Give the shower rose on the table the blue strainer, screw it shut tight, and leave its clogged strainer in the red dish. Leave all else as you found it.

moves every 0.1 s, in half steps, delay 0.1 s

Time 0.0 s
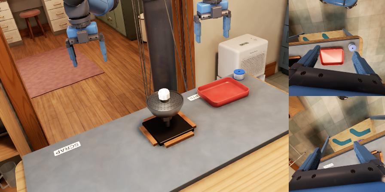C531 R443592468500600500599500517094e455557543 L552592489500600500599500517094e563558564

hold
B501500499
B505498498
L500500500 B511496496
B516495493
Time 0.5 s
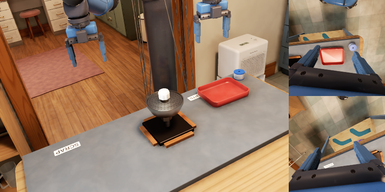C531 R442591467500600500599500516094e455557543 L551592488500600500599500516094e563558563

B520494491
B523492490
B527490489
B529490487
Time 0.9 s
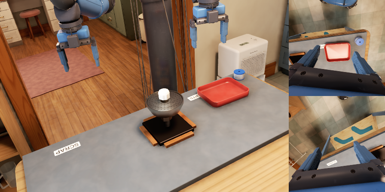C531 R436592459500600500599500513094e452557535 L546592476500600500599500513094e560558553

B531490486
B531489486
B531489486
B531490486
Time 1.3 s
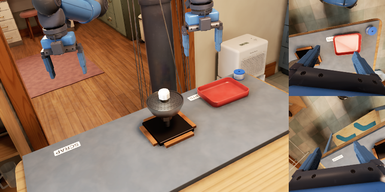C531 R427592448500600500600500509094e446557524 L537592460500600500600500509094e555558537

B529490487
B527491488
B523492490
B520493491
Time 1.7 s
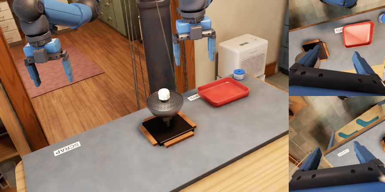C531 R418592438500600500600500505094e440557513 L529592446500600500600500505094e549558521

B515495493
R501496504 B511497495
B506498498
hold
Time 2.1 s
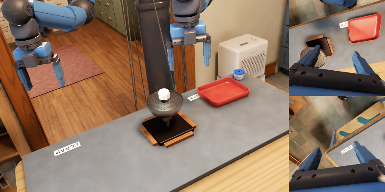C531 R413592433500600500600500503094e436557506 L524592439500600500600500503094e545558512

hold
hold
hold
hold
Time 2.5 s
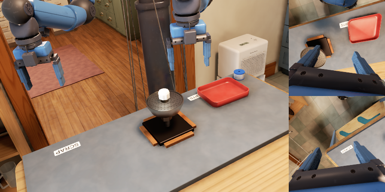C531 R414592434500600500600500503094e436557507 L525592440500600500600500503094e545558512

hold
L490502488500546500460
L480502479500594500460
L476500478500608500460
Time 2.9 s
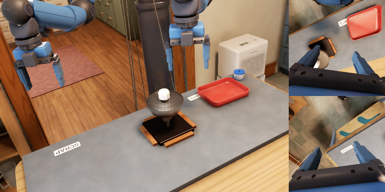C531 R414592433500600500600500503094e436557507 L523592437500600500598500478094e545558512

L476502478500608500500
L475502476500608500462
L475502476500608500500
L475502474498610500500
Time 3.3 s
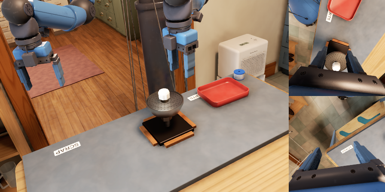C531 R414592433500600500600500503094e436557507 L517593432500600500550500413052e542554506

L477502476498610500500
L478500478500608500500
L476502478500608500500
L475502476500610500500
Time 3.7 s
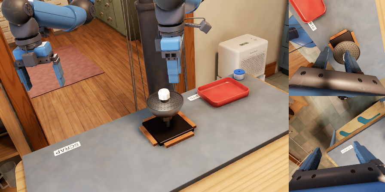C531 R414592433500600500600500503094e436557507 L512593427500600500468500405047e539550501

L475502476500610500500
L475502476500608502500
L477502476500608502500
L477502476498606500500
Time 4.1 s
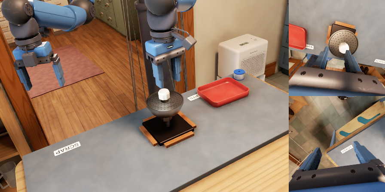C531 R414592433500600500600500503094e436557507 L507594421500600501408500460047e535545496

L478502480498596500500
L488500490500558500500
hold
L500498500
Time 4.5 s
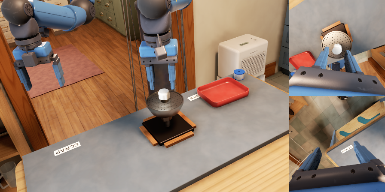C531 R414592433500600500600500503094e436557507 L503595418500600500401500516047e532541492

hold
L500502500
L500518502
L501532504
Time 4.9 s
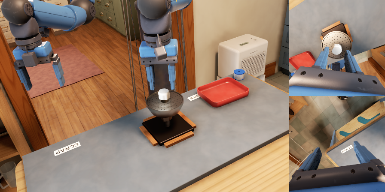C531 R414592433500600500600500503094e436557507 L503595418500600500401500515047e532540492

L500536502
L500530500
L500516500
hold
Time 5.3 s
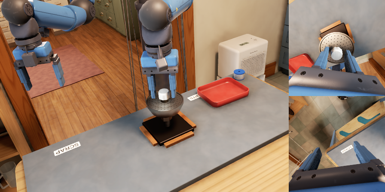C531 R414592433500600500600500503094e436557507 L503603418500600500401500515047e532541492

hold
L502500502500502500475
hold
L500500500
hold
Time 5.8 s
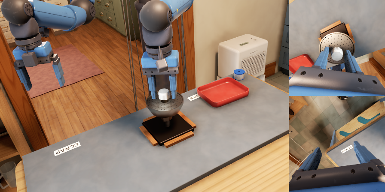C531 R414592433500600500600500503094e436557507 L503603418500600500401500516041e533541492

hold
hold
hold
hold
L500498500500450500500
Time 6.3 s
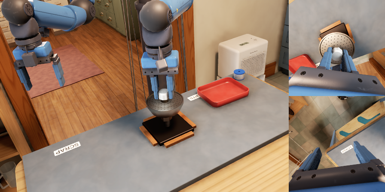C531 R414592433500600500600500503094e436557507 L503603418500600500401500516031e533541492

L500498500500400500500
L500498500500384500500
L500498500500382500500
L500498500500384500500
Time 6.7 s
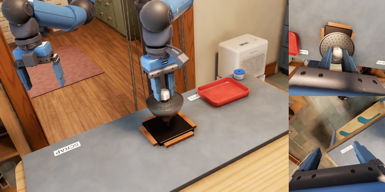C531 R414592433500600500600500503094e436557507 L503603418500600500415500447031e533541492

L500498500500384500500
L500498500500382500500
L500498500500382500500
L498498500500384500500
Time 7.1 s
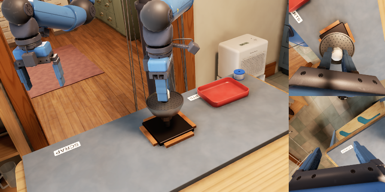C531 R414592433500600500600500503094e436557507 L503603418500600500500500400031e533541492

L498498500500384500500
L500498500500384500500
L500498498500384500500
L500498498500382500500
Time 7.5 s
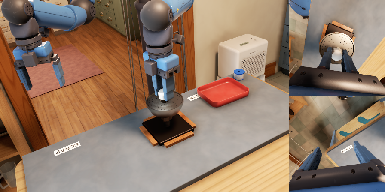C531 R414592433500600500600500503094e436557507 L503603418500600500570500429031e533541493

L500498498500382500500
L500498498500382500500
L500498498500384500500
L500498498500384500500
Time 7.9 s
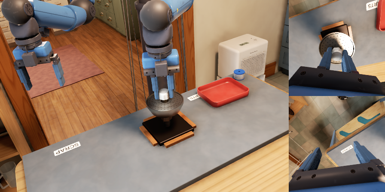C531 R414592433500600500600500503094e436557507 L503603418500600500599500511031e533541493

L500498498500384500500
L500498498500382500500
L500498498500382500500
L500498500500384500500
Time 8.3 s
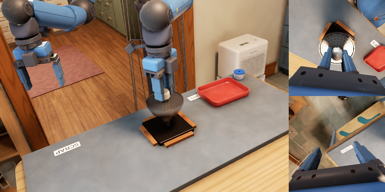C531 R414592433500600500600500503094e436557507 L503603418500600500553500585031e533541493

L500498500500384500500
L500498500500382500500
L500498500500382500500
L500498500500384500500
